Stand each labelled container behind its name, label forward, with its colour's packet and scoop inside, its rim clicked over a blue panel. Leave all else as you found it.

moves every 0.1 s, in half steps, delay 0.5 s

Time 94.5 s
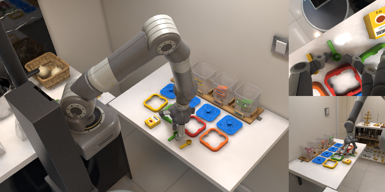C543 R506795500482598500482496598039t500468676i530622659m500530678r470625657e499637463

Rt500505500m500495500
Rt500505500m500495500
Rt500505500m500495500
Rt500502499i500502498m500496499r500499501
Rt500503499i500500499m500496499r500495505
Ri500499501r500494505
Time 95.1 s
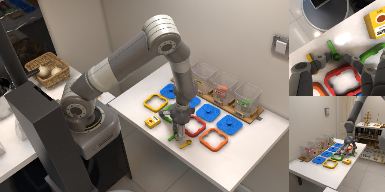C543 R506795500482598500482496598033t500471676i530622660m500527678r470625657e499637463

Ri500499500r500493506
Ri500501499r500496503
Rr500496503
Ri500495503
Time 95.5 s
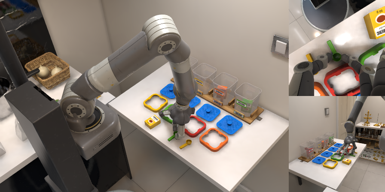C543 R506795500482598500482496598023t500475676i530621661m500522678r470624657e499637463

Ri500495503r500497502
R503494501i500495503
R507474502500498500500
R521456508501496497500
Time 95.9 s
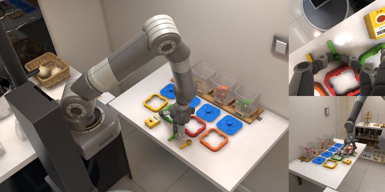C543 R506795500482598500482496598022t500476675i530619662m500522678r470616664e499637463

R555448522502490493500
R586448534503484491500
R602450537503480491500
R604452539503480489500e506508494
R605454540505480488500e510512497
